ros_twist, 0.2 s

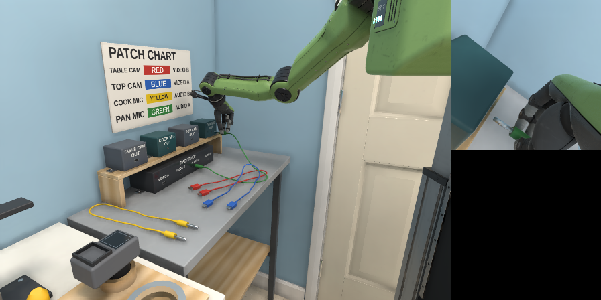R 441 -615 928, -4 3 -100, -40 -92 -1, 9, tips 15 35 124, 24 59 125, 6 58 125, -10 43 55. Base. Camera 336 467 1174, 9 -95 -29, -100 -9 -1

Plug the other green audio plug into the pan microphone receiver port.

twist: {linear: {x: 0.026, y: -0.010, z: 0.003}, angular: {x: 0.07, y: -0.01, z: -0.02}}
gripper: {position: 0.000}
thumb: {thumb_x: 0.000, thumb_y: 0.000, thumb_z: 0.000}
index: {index_x: 0.000, index_y: 0.000, index_z: 0.000}
middle: {middle_x: 0.000, middle_y: 0.000, middle_z: 0.000}
ring: {ring_x: 0.000, ring_y: 0.000, ring_z: 0.000}
cmd_vel: {linear: {x: 0.000, y: 0.000}, angular: {z: 0.00}}
